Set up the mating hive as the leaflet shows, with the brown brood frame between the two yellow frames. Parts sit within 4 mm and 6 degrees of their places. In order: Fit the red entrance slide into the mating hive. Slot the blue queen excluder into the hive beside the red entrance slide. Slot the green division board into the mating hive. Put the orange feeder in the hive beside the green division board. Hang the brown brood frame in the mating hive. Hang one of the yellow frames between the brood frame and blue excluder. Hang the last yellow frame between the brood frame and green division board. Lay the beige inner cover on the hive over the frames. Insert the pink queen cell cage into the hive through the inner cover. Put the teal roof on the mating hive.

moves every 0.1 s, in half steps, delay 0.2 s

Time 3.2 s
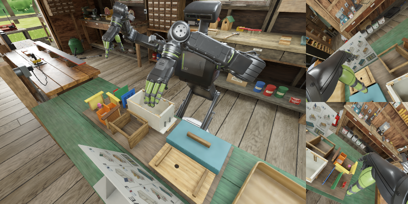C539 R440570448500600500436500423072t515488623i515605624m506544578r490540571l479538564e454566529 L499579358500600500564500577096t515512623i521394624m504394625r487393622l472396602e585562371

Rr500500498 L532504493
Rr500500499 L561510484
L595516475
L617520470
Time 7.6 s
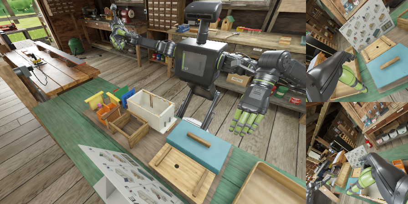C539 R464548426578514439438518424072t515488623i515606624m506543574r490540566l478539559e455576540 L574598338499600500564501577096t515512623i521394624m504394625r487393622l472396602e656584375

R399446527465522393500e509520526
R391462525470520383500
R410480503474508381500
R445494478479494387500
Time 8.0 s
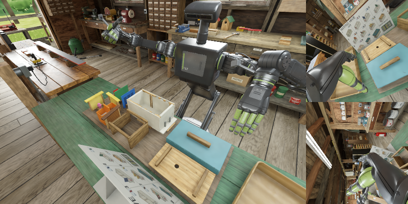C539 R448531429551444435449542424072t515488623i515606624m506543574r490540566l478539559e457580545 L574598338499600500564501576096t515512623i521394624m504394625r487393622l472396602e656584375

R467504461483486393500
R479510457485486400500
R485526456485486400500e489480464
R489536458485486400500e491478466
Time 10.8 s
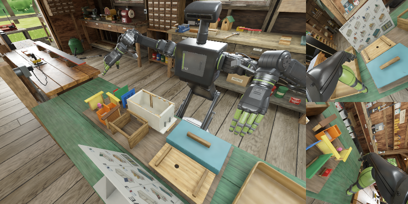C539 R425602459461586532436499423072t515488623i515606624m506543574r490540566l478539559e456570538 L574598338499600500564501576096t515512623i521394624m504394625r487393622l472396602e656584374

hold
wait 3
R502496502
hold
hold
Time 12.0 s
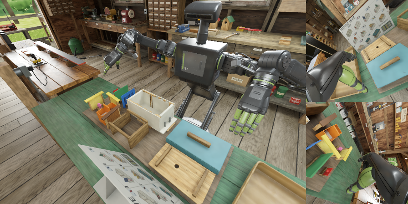C539 R425602459461586533435500424062t515494625i515598626m506543574r490540566l478539559e455570537 L574598338499600500564501577096t515512623i521394624m504394625r487393622l472396602e656584374

R502522502t500509499i500490499
R502526502t500509499i500490499
R502530502t500510500i500488500
R500534502t500511500i500488500
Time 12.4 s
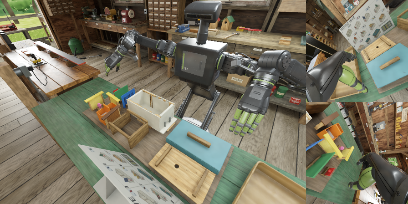C539 R425606459461586533435500424041t515508625i515584625m506544574r490540566l478539559e455572538 L574598338499600500564501577096t515512623i521394624m504394625r487393622l472396602e656584374

R500538502t500510500i500488500
R502542504t500509500i500495500
R502544504t500508500i500496500e500508506
R502542502498500500500t501508498i501490498m500500499r500501499
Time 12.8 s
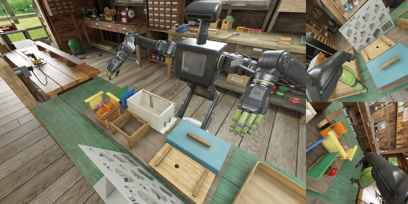C539 R425614459461586533435500424021t515520624i515569625m506543574r490540566l478539559e455574539 L574598338499600500564501577096t515512623i521394624m504394625r487393622l472396602e656584374

R502540502t500503500i500498500m501500500r500501500
R502544504t500510498i501491498m500500499r500500499
R502542504t502523493i503480493m500500497r500500497l501501498
R502536502t500498501i499504501m500500501r500500501l501500500
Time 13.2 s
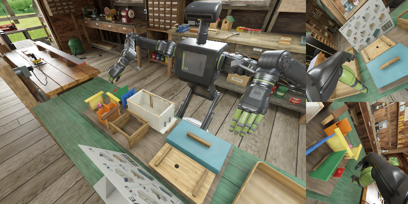C539 R425624460461586532435500424010t516528624i516564625m507543574r490540566l478539559e455577539 L574598338499600500564501576096t515512623i521394624m504394625r487393622l472396602e656584375

R502532502m500500502
R502528502t499488503r500500502
R502522502
R500516502
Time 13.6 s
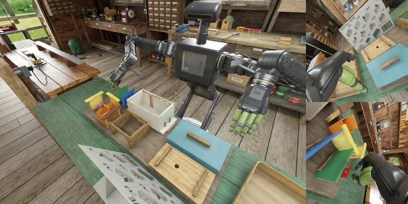C539 R426632460461586532435500424009t516530624i516564625m506543574r490540566l479539559e454579539 L574598338499600500564501577096t515512623i521394624m504394625r487393622l472396602e656584375

R500512500
R500508500
hold
hold
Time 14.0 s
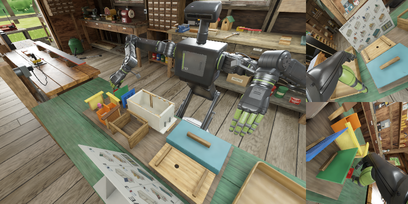C539 R426636460461586532435500424012t515528624i515566625m506544575r490540566l479539559e454580539 L574598338499600500564501577096t515512623i521394624m504394625r487393622l472396602e656584375

R502498502
hold
R500500502
R500512502
R500526502502500502500
R502532502504498504500
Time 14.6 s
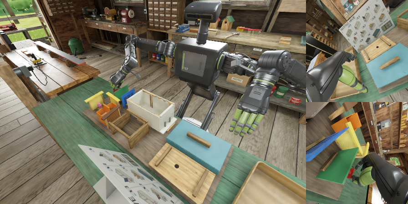C539 R425637460461586532435499424012t515528624i515566625m506544575r490540566l479539559e454581539 L574598338499600500564501577096t515512623i521394624m504394625r487393622l472396602e656584375

R502532502
R500518500
R500504500
hold
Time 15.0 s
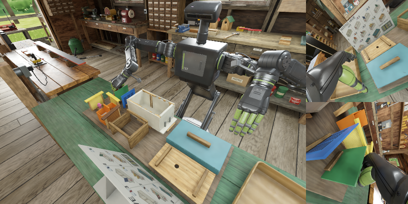C539 R426644460460585534436500423012t515527624i515566625m506544575r490540566l479539559e453582537 L574598338499600500564501577096t515512623i521394624m504394625r487393622l472396602e656584375

Rt500505500i500495500
hold
Rt499505500i500494500
Rt500504500i501494500
Rt500504500i501494500
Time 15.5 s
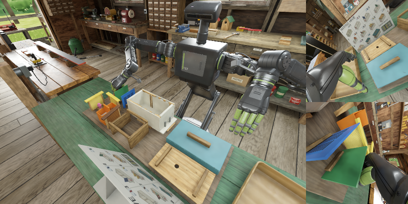C539 R425644460459585533436500423007t515531624i515563626m506544575r490540566l479539559e453582537 L574598338499600500564501577096t515512623i521394624m504394625r487393622l472396602e656584375

Rt500504500i501494500
Rt500503499i500496499m500500499r500500499
Rt501507497i501492496m500500497r500500497l500500498
R500494502t501509497i501491496
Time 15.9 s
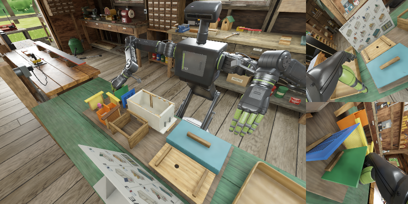C539 R425644460459585533436500423002t515534625i516558626m506544575r490540566l479539559e453582537 L574598338499600500564501577096t515512623i521394624m504394625r487393622l472396602e656584375

R500476502t501510497m500500497r500500497l501500497
R502456502m500500497r500500497
R502448502m500500497r500500497l501500498
R502450502m500500497r500500497l500500498
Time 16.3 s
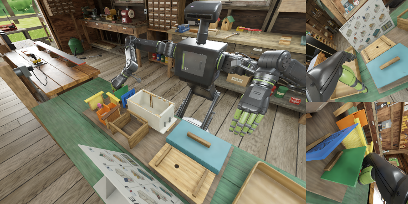C539 R425642460460585533436500423001t515534624i516557625m506544572r490540563l479539557e453582537 L574598338499600500564501577096t515512623i521394624m504394625r487393622l472396602e656584375

R500468502
Rm500500497r500500497l500500498
hold
Rm500500497r499501498l500501498
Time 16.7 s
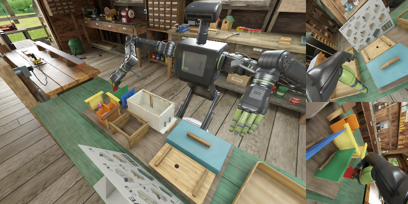C539 R425633460460585533436499423001t515535624i516557625m506544568r491540560l479539554e454580539 L574598338499600500564501577096t515512623i521394624m504394625r487393622l472396602e656584375

R502494500
R502478500m500501497l500501499
R502456500r500501499l500501499
R506424498
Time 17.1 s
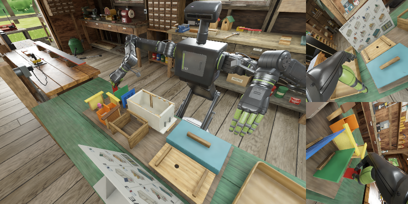C539 R425632460460585533436500423001t515535624i516557625m507544564r490541557l479540552e454580539 L574598338499600500564501577096t515512623i521394624m504394625r487393622l472396602e656584375

R516402490
R545418463502500500500r500502499l500501500
R574448438e490438420
R590472423502500498500e493434400
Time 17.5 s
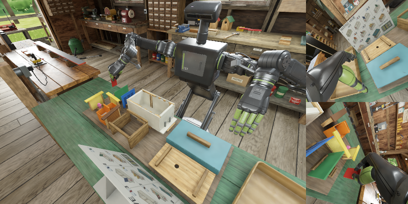C539 R428616458460585533436499424001t515535624i516557625m507545563r490541556l478541551e454577538 L574598338499600500564501577096t515512623i521394624m504394625r487393622l472396602e656584375

R594482421502502498500
R596486423
R594488423500500498500
R594486423500500498500e528458383
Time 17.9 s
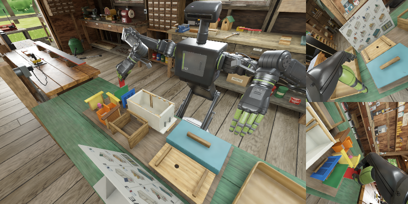C539 R447610441460585535435501424001t515535624i516557625m507545563r490543556l478542551e453564518 L574598338499600500564501577096t515512623i521394624m504394625r487393622l472396602e656584374

R594486423e540460383
R594484423500502498500e547468387
R596486423500502496500e563460394
R594486423e575460400
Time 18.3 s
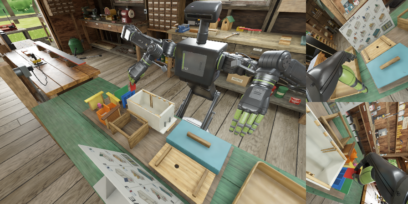C539 R465607426461585535435502424001t515535624i516557625m507545563r490543556l478542551e458555492 L574598338499600500564501576096t515512623i521394624m504394625r487393622l472396602e656584375

R594486423500500498500e575476406
R592486423e575494408
R592486425500500498500e581500414
R592488425500500498500e583512418
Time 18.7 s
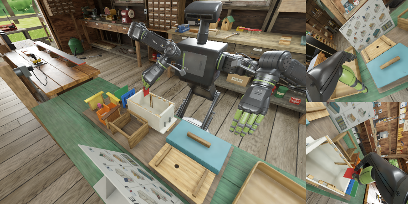C539 R489604406463586536434503425001t515535624i516557625m507545563r490543556l478542551e474548470 L574598338499600500564501577096t515512623i521394624m504394625r487393622l472396602e656584375

R592494425e582526420
R578524436500500498500e568542430
R559560452e548564439
R529590477e515578454
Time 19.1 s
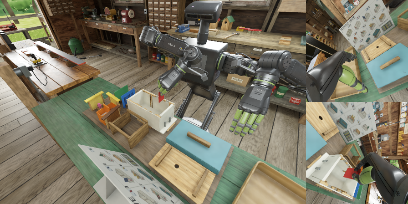C539 R509603389464586537434505425001t515535624i516557625m507545563r490543556l478542551e491551451 L574598338499600500564501577096t515512623i521394624m504394625r487393622l472396602e656584374

R506602496e489586470
R498584504e487570482
R500556504
R502526502
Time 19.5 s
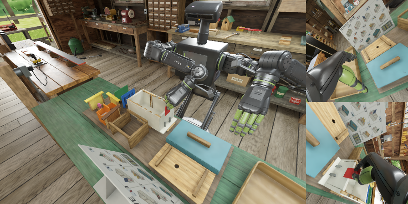C539 R515623384465586537434505425001t515535624i516557625m507545563r490543556l478542551e496566441 L574598338499600500564501577096t515512623i521394624m504394625r487393622l472396602e656584374

R502506502
hold
hold
hold
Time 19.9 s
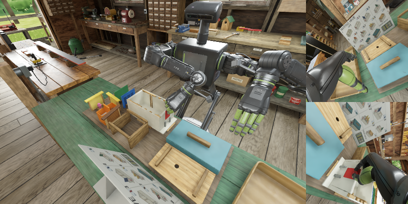C539 R515628384465586537434505425001t515535624i516557625m507545563r490543556l478542551e495572440 L574598338499600500564501577096t515512623i521394624m504394625r487393622l472396602e656584374

hold
R498496504
hold
hold
R500498504
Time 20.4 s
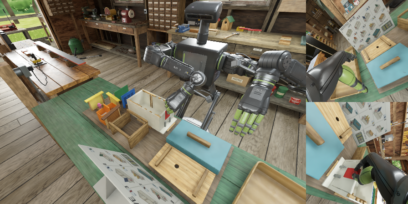C539 R515628384465586537434505425001t515535624i516557625m507545563r490543556l478542551e495572440 L574598338499600500564501577096t515512623i521394624m504394625r487393622l472396602e656584374

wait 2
R500508502502500500500
R500516502504500502500e506520492
R500514502e502528492
R500506504e500524494
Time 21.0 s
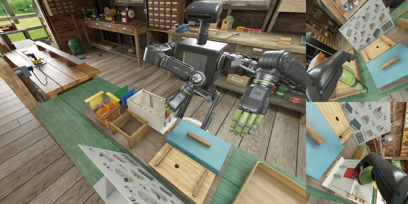C539 R515628384465586537434505425001t515535624i516557625m507545563r490543556l478542551e495572440 L574598338499600500564501577096t515512623i521394624m504394625r487393622l472396602e656584374

R498502504
R500502504
R500502504
R500504504
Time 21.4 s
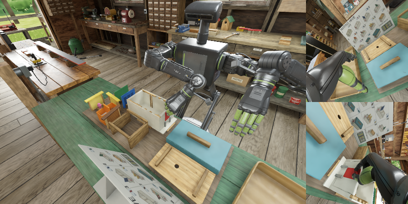C539 R515631384464585538434506425001t515535624i516557625m507545563r490543556l478542551e495577439 L574598338499600500564501577096t515512623i521394624m504394625r487393622l472396602e656584374

R500506502
R500508502
hold
hold
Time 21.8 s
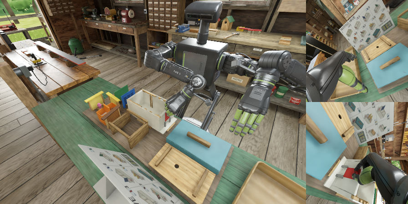C539 R515633384464585538434506425001t515535624i516557625m507545563r490543556l478542551e495577439 L574598338499600500564501577096t515512623i521394624m504394625r487393622l472396602e656584374

hold
R498516504498500500500
R498534504496498500500e494532498
R498538504e490546500
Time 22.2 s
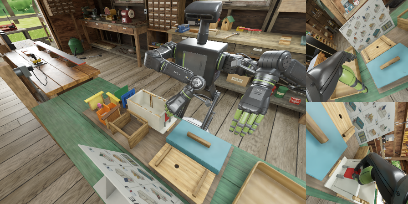C539 R515633384464585538434506425001t515535624i516557625m507545563r490543556l478542551e495578439 L574598338499600500564501576096t515512623i521394624m504394625r487393622l472396602e656584374

R498532504498498498500e494532500
R498520504e498514500
Rt501508498i501493498e500506500
R500498504t501507498i501495499m500500501r500500501
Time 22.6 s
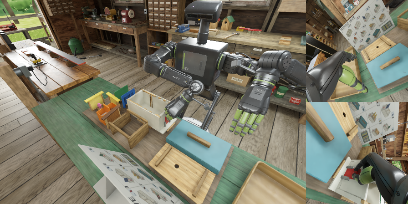C539 R515641384464586536435505424001t515535624i516557625m507545563r490543556l478542551e493585439 L574598338499600500564501576096t515512623i521394624m504394625r487393622l472396602e656584374

Rm500499502l501499501
Rt501506499i501495499
Rt500502499i500498499m500500499l500501500
Rt500498500i500501499r500500499l500501499
Rt500496500i499503500
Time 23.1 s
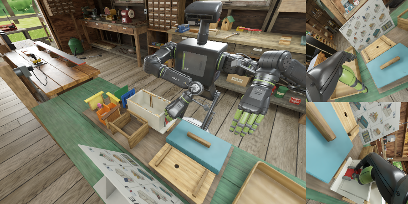C539 R515642384464586536435505424001t515535624i516557626m507544564r490543557l479541552e493585439 L574598338499600500564501577096t515512623i521394624m504394625r487393622l472396602e656584374

Rt500495500i499505500
Rt500495500i499507500m500501503r500498503l500498503
Rt500497500m500499504r500498508l500499503
Rm500499508r500499507l501498505
